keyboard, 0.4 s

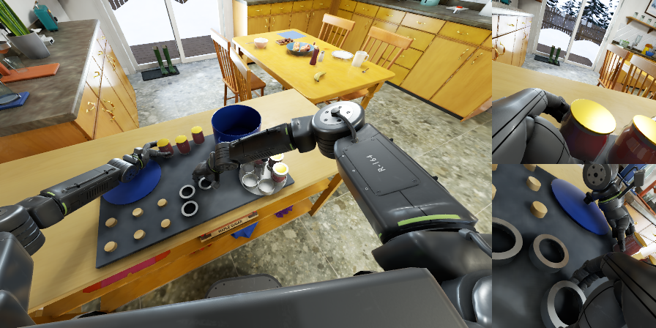R -152 552 344, 0 100 0, -94 0 33, 50, tips 13 7 104, 20 70 105, 5 69 105, -8 34 48, -18 33 44. L -349 540 507, 70 50 50, 58 0 -81, 47, tips 13 -10 105, 20 -70 105, 5 -70 105, -8 -34 51, -17 -34 46. Base. Camera 584, 0 79 62, 100 0 0

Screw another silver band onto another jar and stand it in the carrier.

R> d18 r37 s4 q13 x15 thumb 1 5 -1 index 0 -2 0 middle 0 -2 0 L> d15 r19 s19 e1 x14 thumb 0 5 1 index 1 -4 1 middle 1 -3 0 ring 0 0 -1 little 0 0 -2
